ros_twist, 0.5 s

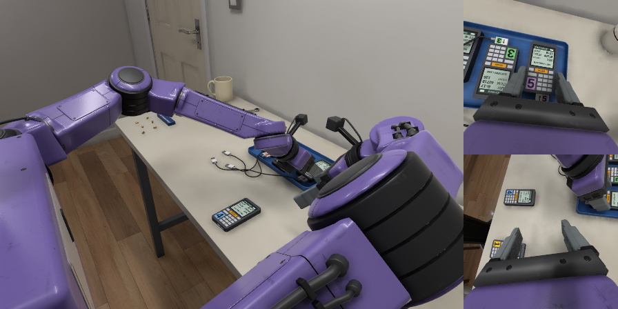R 580 19 884, -21 64 -74, 95 32 0, 80. L 727 164 805, 70 0 -72, 0 -100 0, 59. Camera 154 -362 1299, 45 74 -50, 84 -54 -4

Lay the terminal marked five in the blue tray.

right_twist: {linear: {x: 0.000, y: 0.000, z: 0.000}, angular: {x: 0.00, y: 0.00, z: 0.00}}
right_gripper: {position: 0.080}
left_twist: {linear: {x: 0.000, y: 0.000, z: -0.002}, angular: {x: 0.00, y: 0.00, z: 0.00}}
left_gripper: {position: 0.074}
